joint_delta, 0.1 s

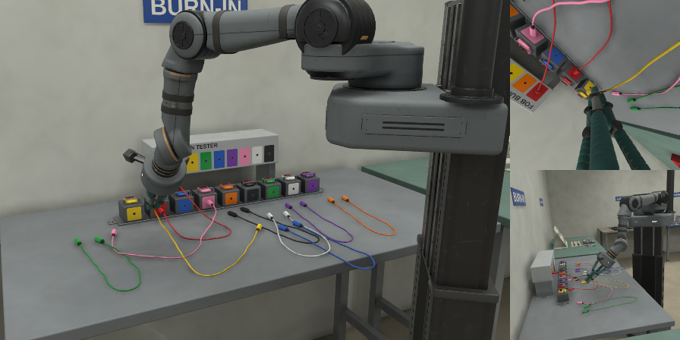R joints -55 78 86 84 49 -43 91, 616 -185 97, 43 -58 -69, -43 54 -72, 8. Torso joints 938. Base. Camera 113 973 526, 19 -95 -26, -98 -20 0

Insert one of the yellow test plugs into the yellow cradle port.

R561461557412403543496492
